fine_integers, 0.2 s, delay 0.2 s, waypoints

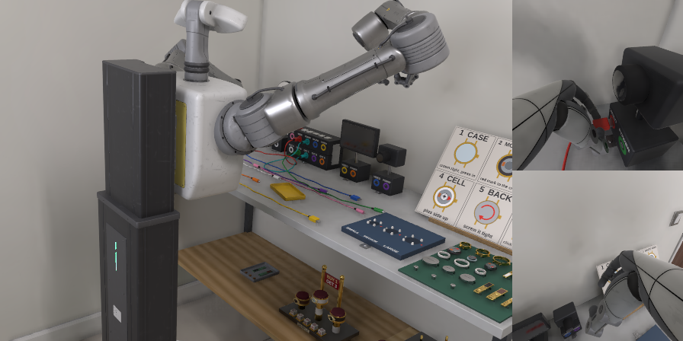R 645 -176 396, 41 41 -81, 71 -70 0, 22, tips 15 24 122, 17 77 124, 7 47 80, -11 44 71. L 726 672 31, 56 3 -83, 5 -100 0, 5, tips 17 -36 122, 20 -66 124, 7 -49 67, -11 -46 60. Base. Camera -720 -1198 655, 60 73 -32, 78 -62 6
64457,-17609,39598,-25695,-10804,-8241,2187,1534,2410,12211,1706,7740,12362,695,4693,8002,-1078,4360,7084,72574,67180,3149,-29908,-692,-9091,543,1726,-3560,12167,2016,-6564,12354,714,-4881,6730,-1087,-4633,6012,0,0,0

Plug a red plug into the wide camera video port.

64451,-17620,39602,-25676,-10790,-8250,2218,1536,2335,12206,1706,7744,12358,620,4742,7934,-1076,4360,7094,72704,67612,2957,-29906,-676,-9116,0,1876,-5413,11371,2192,-4858,11495,716,-4893,6721,-1089,-4727,5931,1,-92,-1
